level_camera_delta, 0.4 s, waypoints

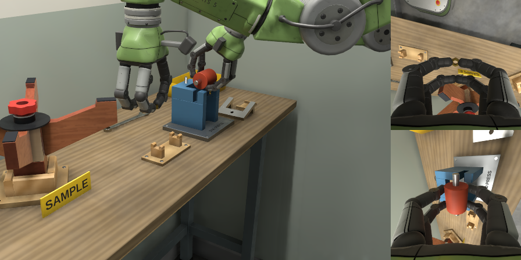R 34 307 1058, -43 86 26, 74 50 -45, 36, tips 19 -25 146, 18 27 146, -18 27 146, -18 -25 146. L -82 266 703, 0 100 0, -34 0 -94, 8, tips 18 11 130, 18 -13 131, -18 -6 130, -18 6 129. Base. Camera 447, 1 39 92, 100 -3 0

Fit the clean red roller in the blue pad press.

R500512500500500500485t500536482i500451471m500452473r500546473 L500500500500500500492t500495497i501509495m500506497r500494497 B500500500
